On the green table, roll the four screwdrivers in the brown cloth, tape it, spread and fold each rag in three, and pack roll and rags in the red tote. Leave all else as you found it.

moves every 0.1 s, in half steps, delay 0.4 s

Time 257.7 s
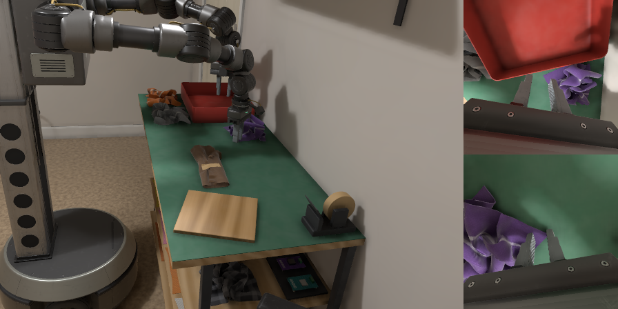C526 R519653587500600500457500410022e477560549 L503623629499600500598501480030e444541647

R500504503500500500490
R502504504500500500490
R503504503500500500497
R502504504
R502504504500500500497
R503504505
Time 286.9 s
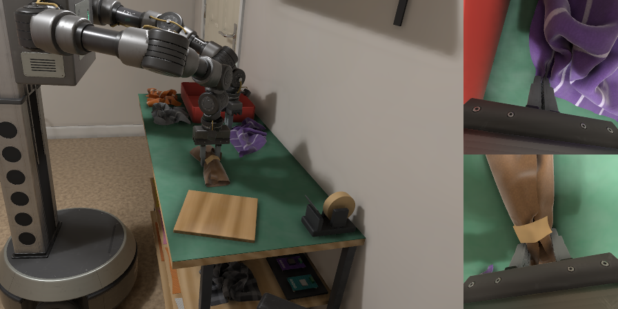C526 R496652534500600501404500473034e466555488 L510653610500600501548501412002e451564626

R501496498500496500500
R501490496500490500500
R502490494500482500500
R502494494500478500500
R502496494500472500500
R504498493500468500500
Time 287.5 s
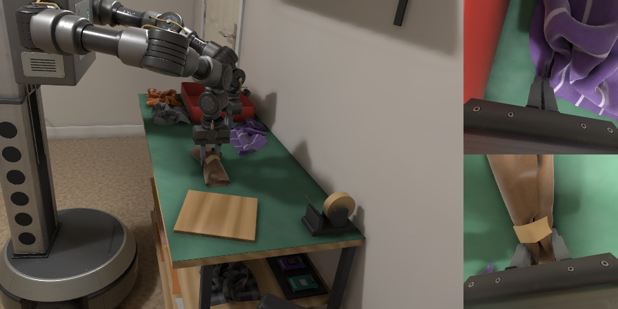C526 R496652534500600501404500471033e466555488 L510653610500600501548501412002e451564626

R504498493500468500500
R502500491500468500500e499486502
R502500491500468500500
R504498493500468500500
R505498491500468500500
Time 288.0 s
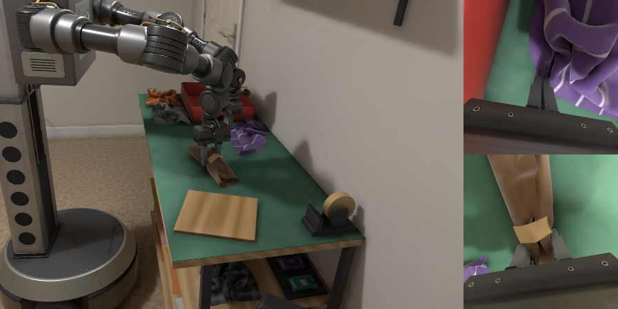C526 R496650532500600500414500449033e466553487 L510653610500600501548501412002e451564626

R505500491500468500500
R504498493500468500500
R504498493500468500500
R503500490500468500500
R503502487500468500500
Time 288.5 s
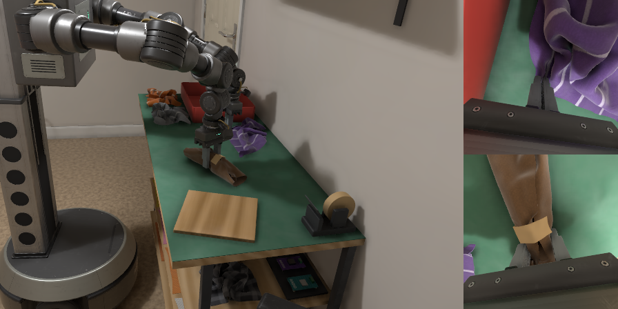C526 R497650529500600500433500426033e466550487 L510653610500600501548501412002e451564627

R505500488500468500500
R505500488500468500500
R506500487500468500500
R504500485500468500500
R504500485500468500500
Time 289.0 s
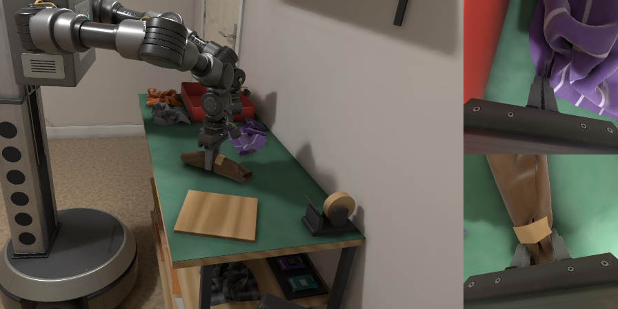C526 R498650527500600500455500411033e465549486 L510653610500600501548501412002e451564627

R503500487500468500500
R505500488500468500500
R505500488500468500500e496504489
R506502487500468500500
R503504487500472500500
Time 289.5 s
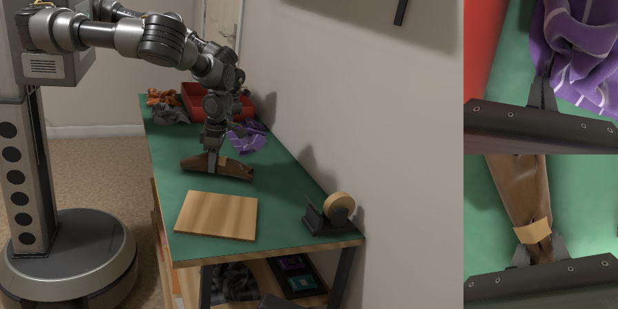C526 R499650523500600500487500401033e465547485 L510653610500600501548501412002e451564627

R503504490500478500500
R502506494500484500500
R502508494500490500500
R502510494500494500500
R501506496500496500500
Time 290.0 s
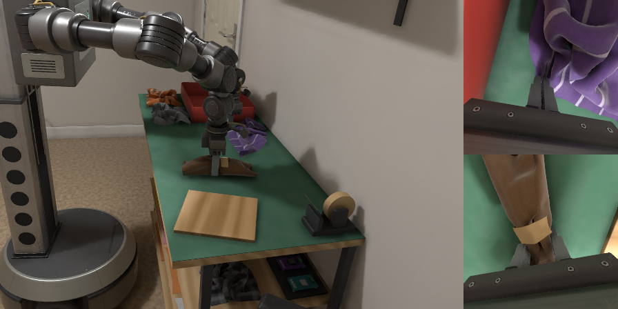C526 R500651520500600500515500401033e464548484 L510653610500600501548501412002e451564627

hold
hold
hold
hold
hold
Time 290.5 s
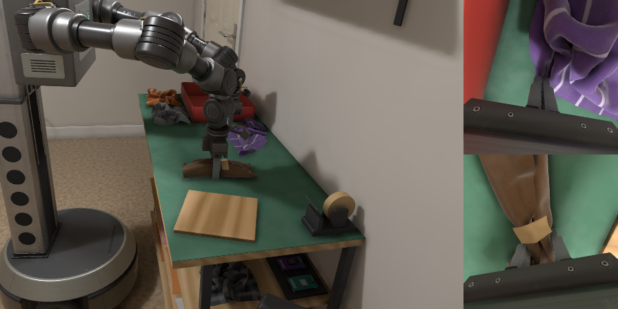C526 R500652519500600500522500402033e464548483 L510653610500600501548501412002e451564627

R502502501500500500507
hold
hold
hold
R500500500500500500510
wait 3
R501500498500500500512
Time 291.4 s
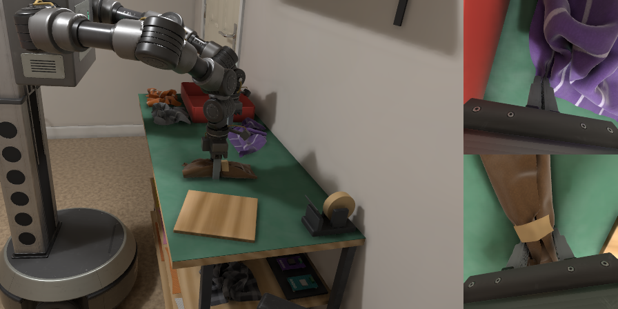C526 R500653519500600500522500402040e464548483 L510653610500600501548501412002e451564627

hold
hold
hold
hold
hold
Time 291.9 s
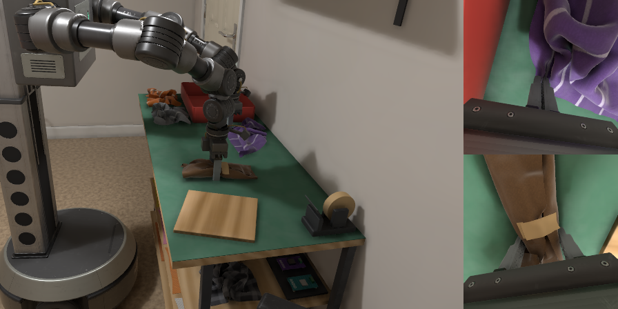C526 R500652519500600500522500402062e464548483 L510653610500600501548501412002e451564627

hold
hold
hold
hold
hold
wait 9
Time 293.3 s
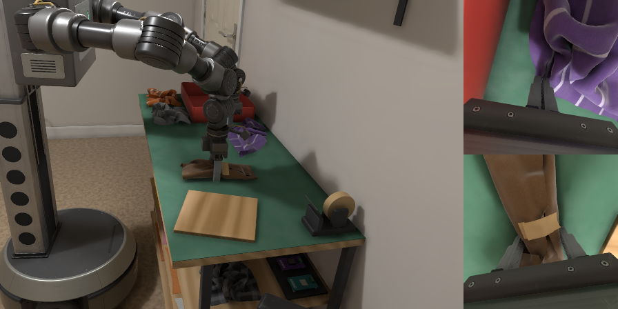C526 R500652519500600500522500402062e464548483 L510653610500600501548501412002e451564627

hold
hold
hold
hold
hold
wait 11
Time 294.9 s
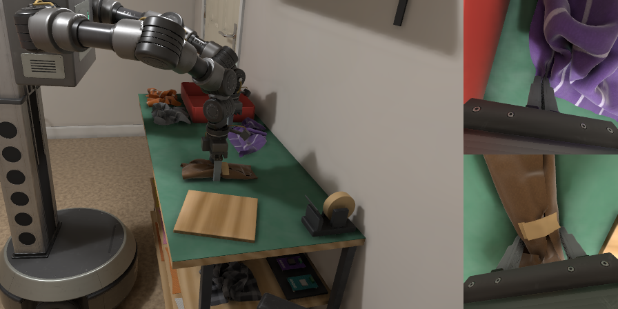C526 R500652519500600500522500402062e464548483 L510653610500600501548501412002e451564627

hold
hold
hold
hold
hold
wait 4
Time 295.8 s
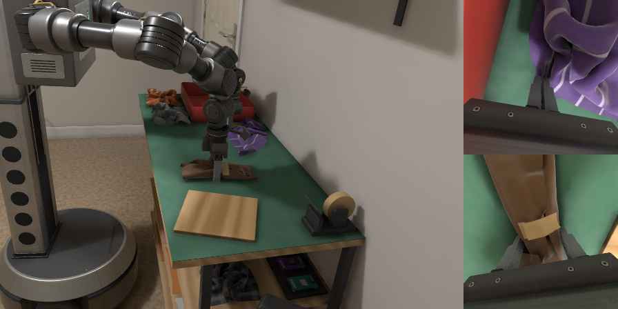C526 R500652519500600500522500402062e464548483 L510653610500600501548501412002e451564627

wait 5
R500500500500500500512
hold
hold
hold
R502500501500500500510
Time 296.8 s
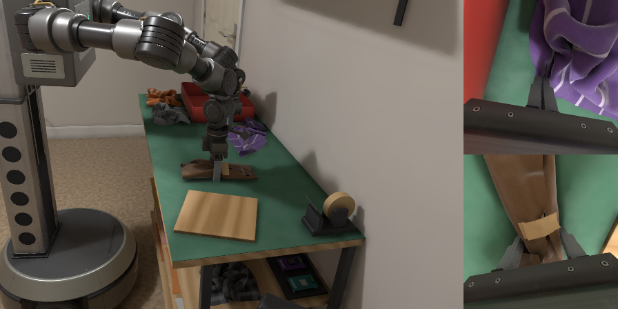C526 R500652519500600500522500402062e464548483 L510653610500600501548501412002e451564627

hold
hold
hold
R500496500
R500486500
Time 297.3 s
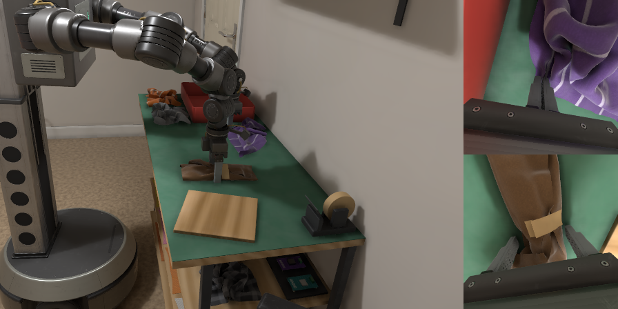C526 R500652519500600500522500402084e464548483 L510653610500600501548501412002e451564627

R503474500
R503470500
R503470500
R503472503
R505472504
R509472505
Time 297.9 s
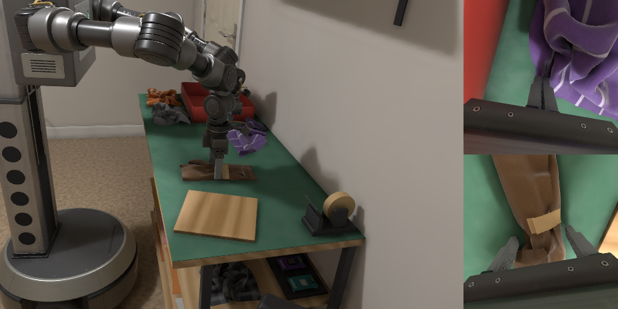C526 R501648519500600500522500402084e464546483 L510653610500600501548501412002e451564627

R510474506
R511474509
R512474510
R512474510
R511480509
